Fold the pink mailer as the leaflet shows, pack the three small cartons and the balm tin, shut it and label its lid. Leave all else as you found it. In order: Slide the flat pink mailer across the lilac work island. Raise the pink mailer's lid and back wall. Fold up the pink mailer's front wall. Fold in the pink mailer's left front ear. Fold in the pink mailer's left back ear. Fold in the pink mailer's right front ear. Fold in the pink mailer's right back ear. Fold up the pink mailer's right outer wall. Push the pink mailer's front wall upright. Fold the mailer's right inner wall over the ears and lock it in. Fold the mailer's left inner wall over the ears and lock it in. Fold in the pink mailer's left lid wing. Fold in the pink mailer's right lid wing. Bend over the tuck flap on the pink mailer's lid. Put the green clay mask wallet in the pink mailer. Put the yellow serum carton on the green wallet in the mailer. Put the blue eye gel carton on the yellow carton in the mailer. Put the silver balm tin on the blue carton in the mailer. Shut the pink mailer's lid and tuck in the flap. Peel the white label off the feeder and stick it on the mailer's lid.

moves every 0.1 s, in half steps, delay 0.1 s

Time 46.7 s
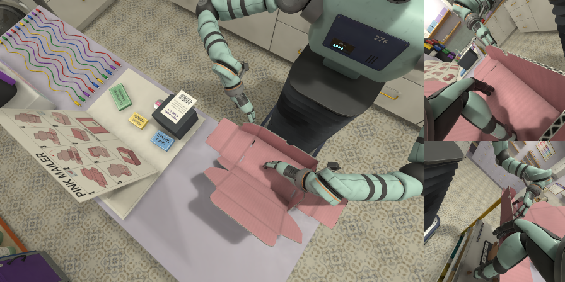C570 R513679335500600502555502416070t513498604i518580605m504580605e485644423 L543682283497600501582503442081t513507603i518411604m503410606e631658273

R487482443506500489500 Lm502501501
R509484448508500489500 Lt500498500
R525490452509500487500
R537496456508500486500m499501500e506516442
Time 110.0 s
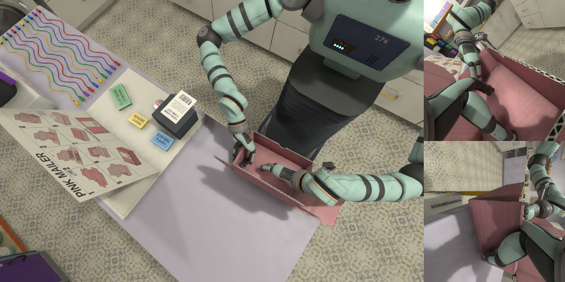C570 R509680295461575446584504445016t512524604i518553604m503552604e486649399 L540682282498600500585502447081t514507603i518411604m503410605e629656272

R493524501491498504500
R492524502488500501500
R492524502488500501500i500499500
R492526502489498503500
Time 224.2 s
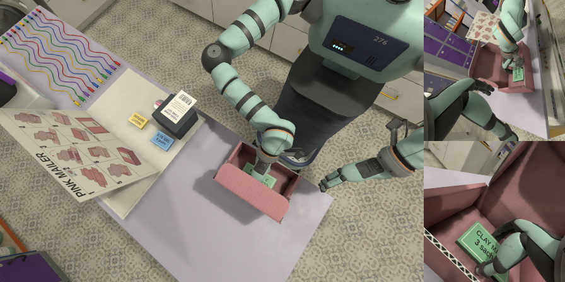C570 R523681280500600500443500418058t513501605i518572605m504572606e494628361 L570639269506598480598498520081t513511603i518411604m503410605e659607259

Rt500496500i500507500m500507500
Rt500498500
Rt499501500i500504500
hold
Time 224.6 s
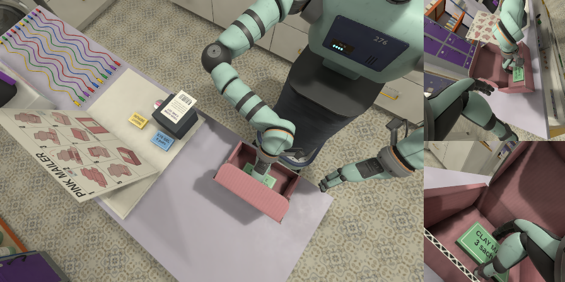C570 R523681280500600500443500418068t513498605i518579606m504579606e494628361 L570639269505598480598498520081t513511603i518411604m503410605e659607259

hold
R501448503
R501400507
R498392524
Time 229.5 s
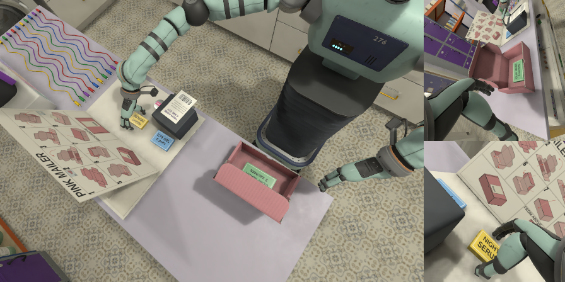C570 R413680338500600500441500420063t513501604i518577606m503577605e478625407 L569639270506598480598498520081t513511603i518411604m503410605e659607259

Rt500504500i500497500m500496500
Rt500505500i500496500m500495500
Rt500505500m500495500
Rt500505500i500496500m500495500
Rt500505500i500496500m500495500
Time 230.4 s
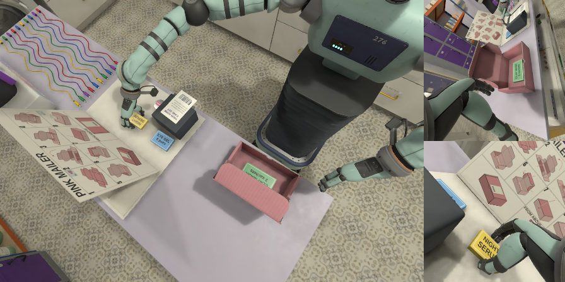C570 R413680338500600500441500420044t513511605i518568606m504566605e478625407 L569639270506598480598498520081t513511603i518411604m503410605e659607259

Rt500499500i500495500m500500499
Ri500495500m500501500
Rt500502500i500499500m500499500
Rt500508499i500497499m500497500
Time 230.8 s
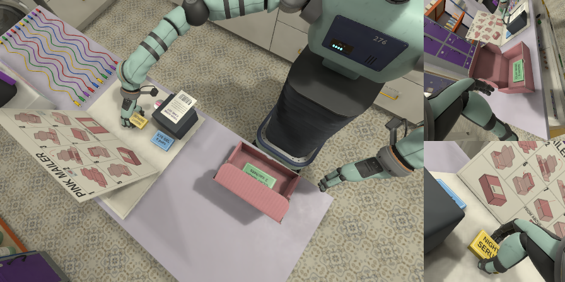C570 R413680338500600500441500420043t513509605i518564606m503566605e478625407 L569639270506598480598498520081t513511603i518411604m503410605e659607259

Rt501512499i500495499m500495499
R504494500
R504482500i500494499
R502468501t500510499i500493499
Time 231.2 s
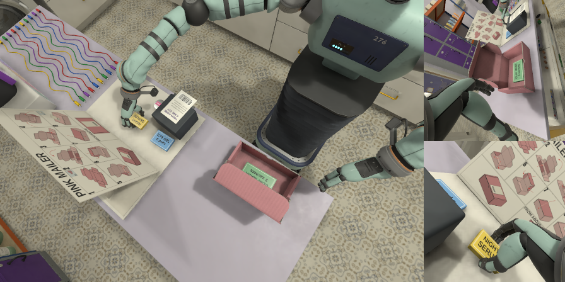C570 R413679338500600500441500420040t513512604i518564605m503565605e478624408 L569639270506598480598498520081t513511603i518411604m503410605e659607259

R502450501m500496499
R504444502
R504464500
hold
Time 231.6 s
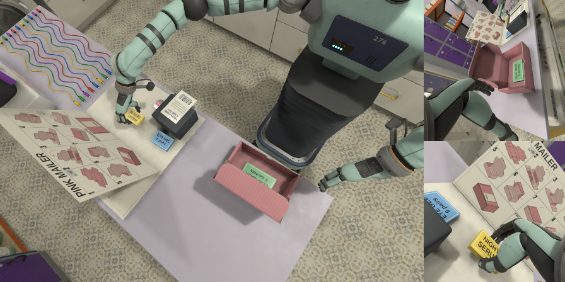C570 R413670338500600500441500420040t513512605i518564605m503564605e478620409 L569639270506598480598498520081t513511603i518411604m503410605e659607259

hold
hold
hold
R503496504
hold
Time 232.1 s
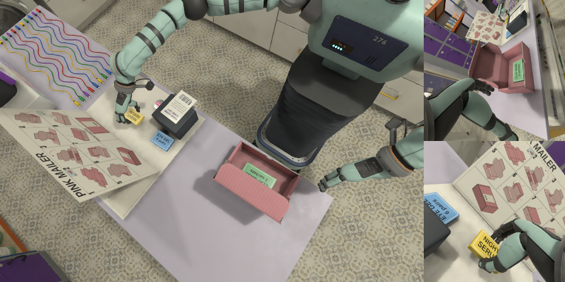C570 R413670338500600500441500420040t513512605i518564605m503564605e478620409 L569639270506598480598498520081t513511603i518411604m503410605e659607259

hold
R520458488
R540426472
R564438452
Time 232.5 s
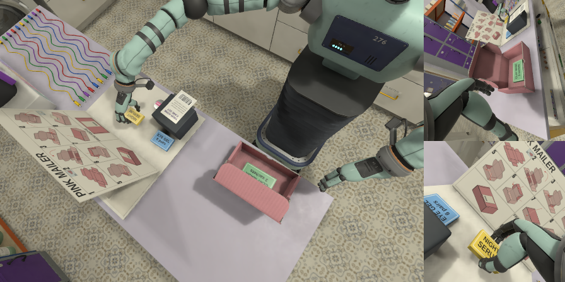C570 R415664336500600500441500420040t513512605i518564605m503564605e478616410 L569639270506598480598498520081t513511603i518411604m503410605e659607259

R580466439
R588484433
R589488432
R589490432
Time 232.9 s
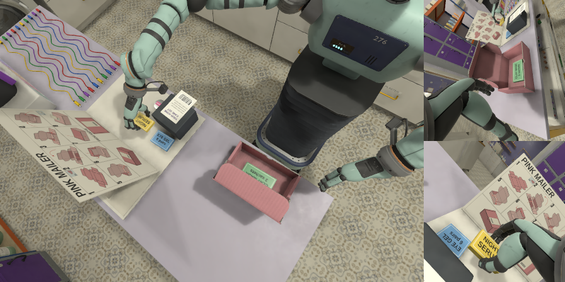C570 R433658323499600501440500420040t513512605i518564605m503564605e478613408 L569639270506598480598498520081t513511603i518411604m503410605e659607259

R589490434499498497500e500494462
R593488441
R597488450
R604490467498498499500
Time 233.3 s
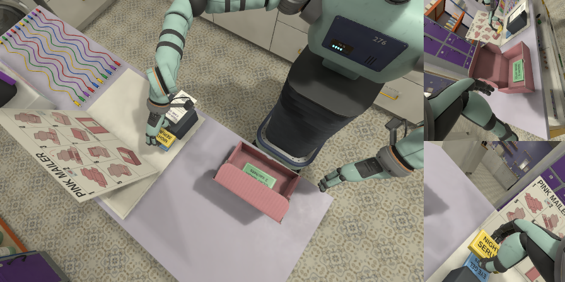C570 R452657309500600501441500420040t513512605i518564605m503564605e478612400 L569639269506598480598498520081t513511603i518411604m503410605e659607259

R609490483
R609490495
R610490498501498498500
R612492498
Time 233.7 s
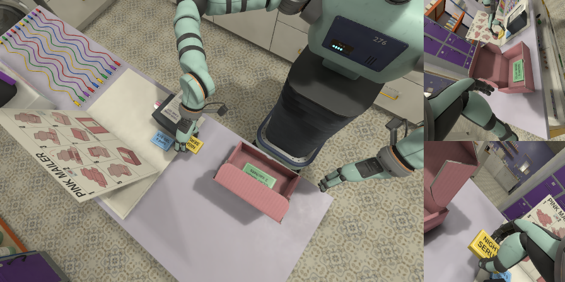C570 R476655305499600500441499419040t513512605i518564605m503564605e478610397 L570639270506598480598498520081t513511603i518411604m503410605e659607259

R612494498501498498500 L502498501
R611492500
R609492499501498498500
R610492493
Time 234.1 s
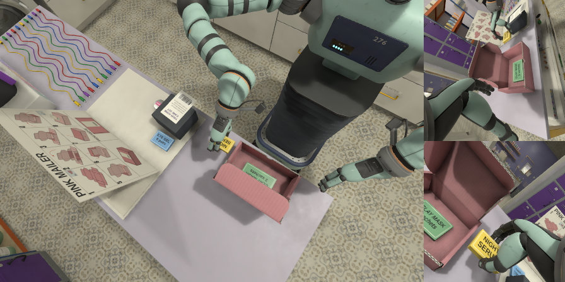C570 R500654304499600500442500418040t513512605i518564605m503564605e479608389 L570639269506598480598498520081t513511603i518411604m503410605e659607259

R604496483
R584504454501498498500
R557512424
R529528411
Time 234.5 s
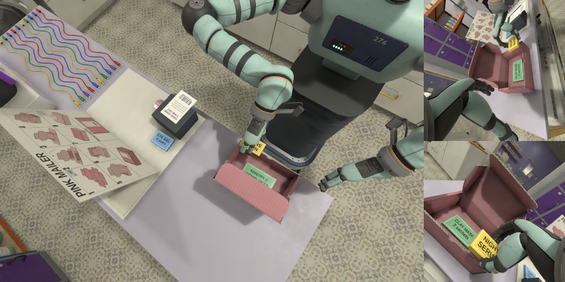C570 R521655296500600501443500418040t513512605i518564605m503564605e486609370 L570639270506598480598498520081t513511603i518411604m503410605e659607259

R511546415
R504570441
R500588470t502510498
R498572492
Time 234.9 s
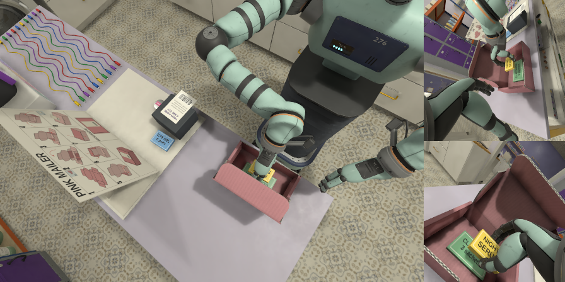C570 R524668280500600501443501418040t513512605i518564605m503564605e493620360 L570639269506598480598498520081t513511603i518411604m503410605e659607259

R497546501
R498526504
R498514504t500510499
R499506502
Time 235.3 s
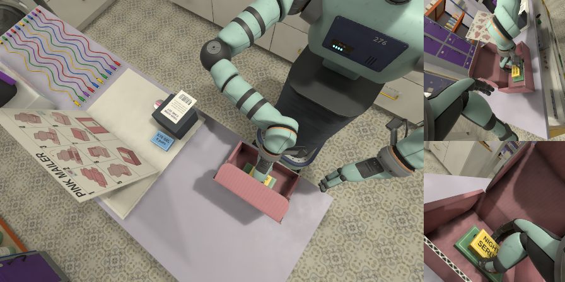C570 R524678280500600501444501417039t514512604i518564605m503564605e493625360 L570639269505598480598499520081t513511603i518411604m503410605e659607259

R499500502
hold
hold
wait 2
R498498504
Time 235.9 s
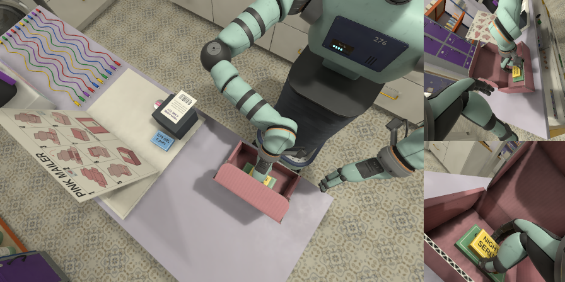C570 R523678280500600500444500417040t514512604i518564605m503564605e494625360 L570639269505598480598498520081t513511603i518411604m503410605e659607259

hold
R498496504
hold
Rt499510499
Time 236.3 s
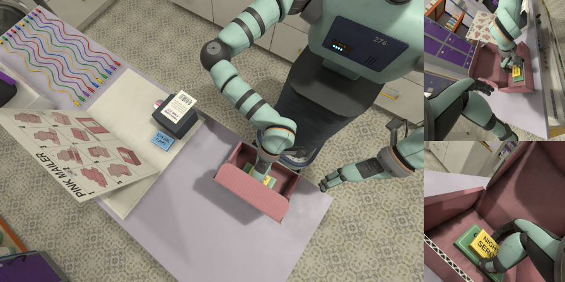C570 R523678280500600500443500418040t514512604i518564605m503564605e493625360 L570639269506598480598498520081t513511603i518411604m503410605e659607259

hold
Rt500505500i500497500m500498500
Rt501500500i500501500m500499500
Rt501499500m500501500
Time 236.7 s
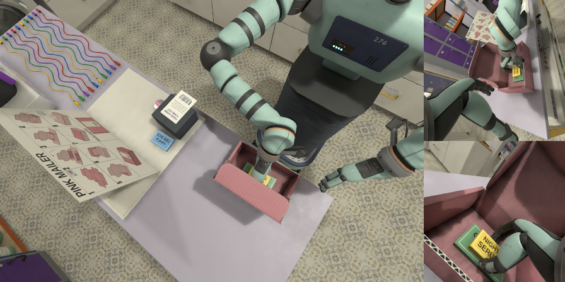C570 R523678280500600500443500418041t513511604i518564605m503564605e493625360 L570639269505598480598498520081t513511603i518411604m503410605e659607259

Rt501499500i500502500m500502500
Rt500498500i500502500m500503500
Rt500497500i500503500m500503500
Rt500495500i500507500m500506500
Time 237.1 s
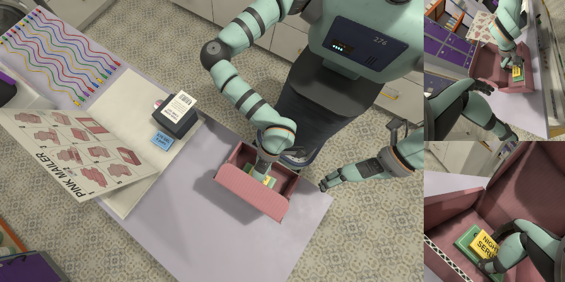C570 R523678280500600500443500417046t514509604i518567605m503567605e493625360 L570639269505598480598498520081t513511603i518411604m503410605e659607259

Rt499497500i500506500
hold
hold
Rm500501500
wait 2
R500446504e496464498
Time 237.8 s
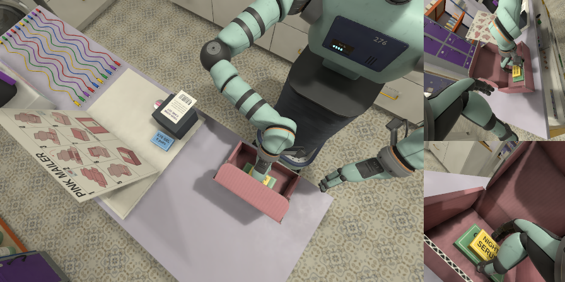C570 R523678280500600500443500417054t513506604i518572605m503573605e493625360 L570639269505598480598498520081t513511603i518411604m503410605e659607259

R499398511e489434503
R500394538e481434524
R496414571t500498500i500503500m500503500e471442546
R488440595t500492500i500508500m500508500
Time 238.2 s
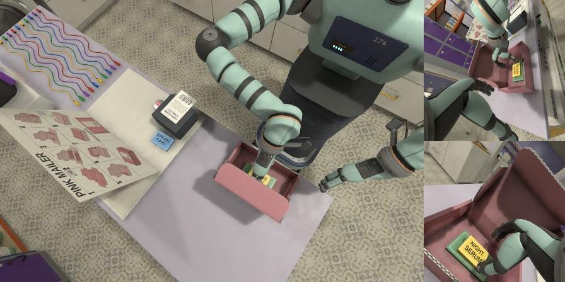C570 R523660285500600500443500417055t513506604i518573605m503573605e489610366 L570639269505598481598499520081t513511603i518411604m503410605e660607259

R477466610t500487500i500513500m500513500
R453480604t500486499i500513499m500514500
R427490590
R408496571
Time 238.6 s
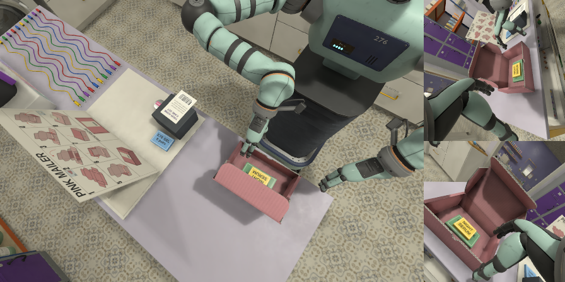C570 R515653307500600499444500417081t513492604i518587605m503587606e480606389 L570639269505598481598499520081t513511603i518411604m503410605e660607259

R396502551
R389506520
R386510493501510503500
R387514478505546503500
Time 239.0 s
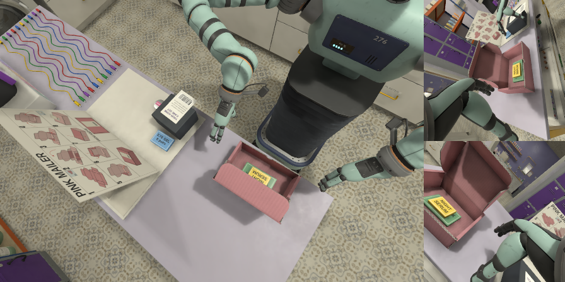C570 R491654315501600500443501418081t513490603i518589604m503590605e478607404 L570639270505598480598499520081t513511603i518411604m503410605e660607259

R389514470510582503500
R388514468512598504500
R388514472513602505500
R388518488513602505500
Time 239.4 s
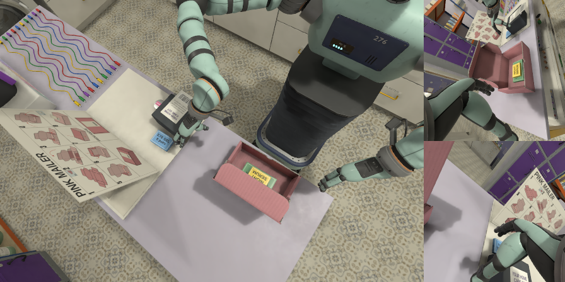C570 R465658309503600508406505465081t513490603i518589604m503590605e480608386 L569639269506598480598498520081t513511603i518411604m503410605e659607259

R392522506512600507500
R415522523510584507500
R437518530508566506500
R446518530508558506500
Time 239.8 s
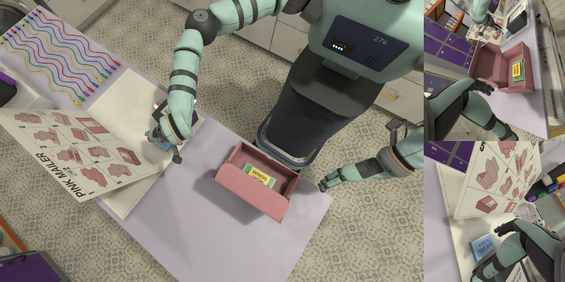C570 R444664311508599513406503533081t513490603i518589604m503590605e488612368 L569639269506598480598498520081t513511603i518411604m503410605e660607259

R461514527506544506500
R485504515504522505500
hold
R504496505
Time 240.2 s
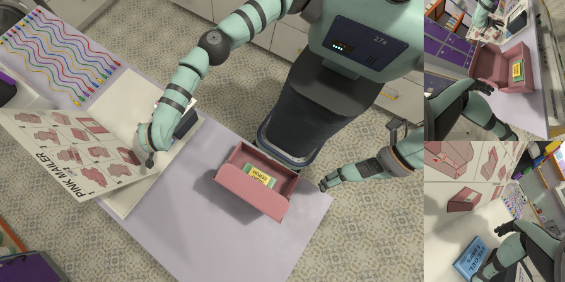C570 R437666315510598515417500556081t513490603i518589604m503590605e494615358 L570639269506598480598498520081t513511603i518411604m503410605e660607259

hold
hold
hold
hold
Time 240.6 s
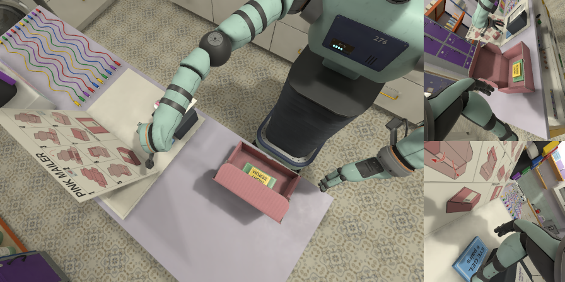C570 R437666315509598515417499556081t513490603i518589604m503590605e494615358 L570639269506598480598498520081t513511603i518411604m503410605e660607259

R507496504
R509496505
hold
hold
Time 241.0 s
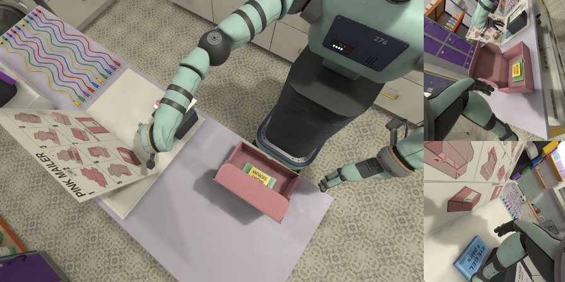C570 R437666315509598515417499556081t513490603i518589604m503590605e493615359 L570639269506598480598498520081t513511603i518411604m503410605e660607259

R506526510
R510552515
R510550515
R508538511
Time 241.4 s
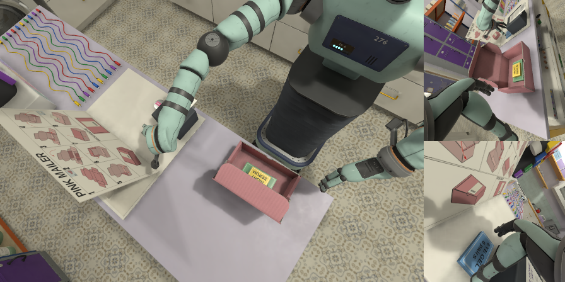C570 R439675317509598515417499556081t513490603i518589604m503590605e492619362 L570639269506598480598498520081t513511603i518411604m503410605e660607259

R504526509
R505514507
R506506506
hold
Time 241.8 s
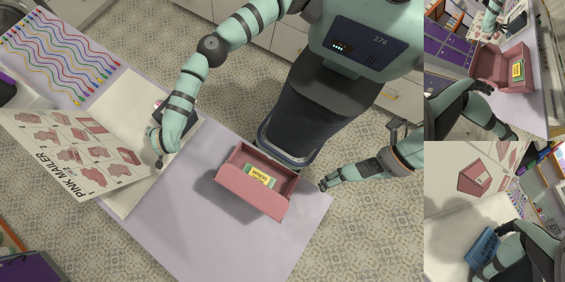C570 R439680318509598515417499556081t513490603i518589604m503590605e491622363 L570639269506598480598498520081t513511603i518411604m503410605e660607259

R503496504
Rt500502501i500497501m500497500
Rt500504501i500495501m500495500
Rt500504501
Rt500505501i500496500m500495500
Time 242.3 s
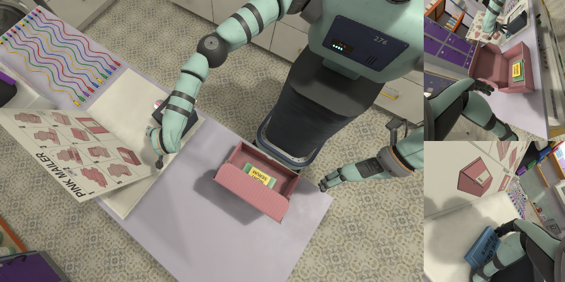C570 R439680318509598515417499556080t513492604i518584606m503585605e491622363 L570639269506598480598498520081t513511603i518411604m503410605e660607259

Rt500499500i500496500m500495500
Rt500499500i500501500m500495500
Ri500499500m501500500
Rt500506502i500497501
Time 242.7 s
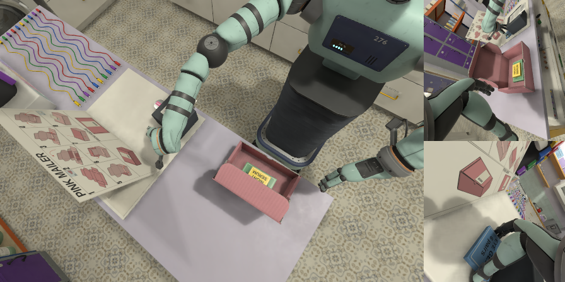C570 R439680318509598515417499556079t513491604i518583605m503582605e491622363 L570639269506598480598498520081t513511603i518411604m503410605e660607259

Rt500511503i500493501m500499500
Rm500497500
R503494504i499492501m499496500
R502486501m500496500
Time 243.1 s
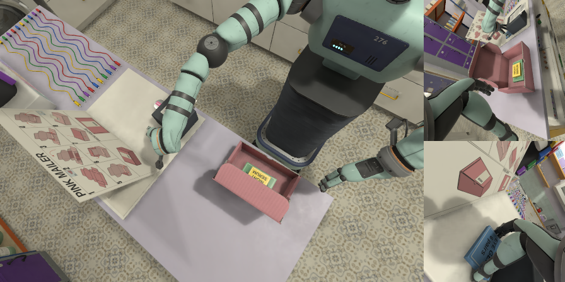C570 R439680318509598515417499556075t513494605i518581606m504582605e491622363 L570639269506598480598498520081t513511603i518411604m503410605e660607259

R500472500
R499454497
R500444496
R501462498
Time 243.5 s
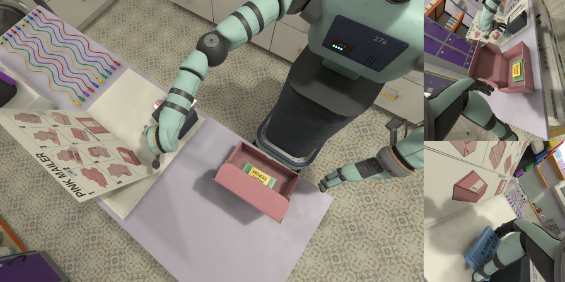C570 R438671316509598515417499556075t513494605i517581606m504581605e492618361 L570639269506598480598498520081t513511603i518411604m503410605e660607259

R503484504
hold
R503498504
hold
